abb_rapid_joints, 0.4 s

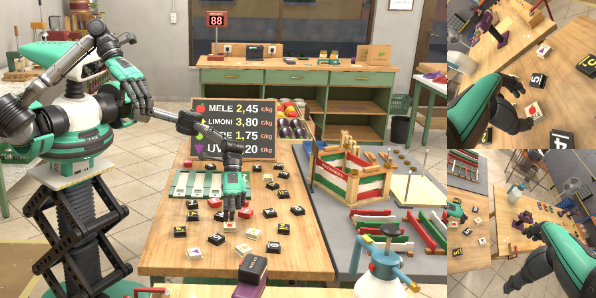R joints 123 35 -66 83 -101 106 -136, 516 -153 462, 0 0 -100, 100 0 0, 96, tips 15 -12 123, 21 106 124, 4 106 125, -13 107 122, -28 104 102. L joints 83 28 -74 59 91 -57 -28, 663 104 67, 1 -1 -100, -61 79 -1, 50, tips 15 -15 125, 24 -79 126, 6 -79 125, -10 -40 66, -21 -39 59. Torso joints 249. Base. Camera 1392 -972 775, -54 77 -35, 82 58 2
T_ROB_R: MoveAbsJ [122.8,35.5,-65.8,83.4,-101.3,106.5,-135.7], vmax, fine, tool0;
T_ROB_R: g_MoveTo 96.0;
T_ROB_R: Set_thumb [14.9,-12.0,123.1];
T_ROB_R: Set_index [21.1,105.6,124.2];
T_ROB_R: Set_middle [3.9,106.3,125.3];
T_ROB_R: Set_ring [-12.6,106.7,121.6];
T_ROB_R: Set_little [-28.2,104.4,102.2];
T_ROB_L: MoveAbsJ [82.8,28.0,-73.9,59.4,90.9,-57.2,-27.9], vmax, fine, tool0;
T_ROB_L: g_MoveTo 49.6;
T_ROB_L: Set_thumb [14.7,-14.8,124.6];
T_ROB_L: Set_index [23.9,-79.4,125.8];
T_ROB_L: Set_middle [6.3,-79.4,125.4];
T_ROB_L: Set_ring [-9.6,-40.2,65.8];
T_ROB_L: Set_little [-21.5,-39.1,59.3];
Set_torso [249.0];
Set_base [0.0,0.0,0.0];

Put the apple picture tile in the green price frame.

T_ROB_L: MoveAbsJ [80.9,28.0,-73.8,58.7,90.9,-56.4,-29.6], vmax, fine, tool0;
T_ROB_L: g_MoveTo 49.7;
T_ROB_L: Set_thumb [14.7,-14.6,124.6];
T_ROB_L: Set_index [23.9,-79.5,125.8];
T_ROB_L: Set_middle [6.3,-78.9,125.3];
T_ROB_L: Set_ring [-9.7,-40.4,65.8];
T_ROB_L: Set_little [-21.3,-39.1,59.4];
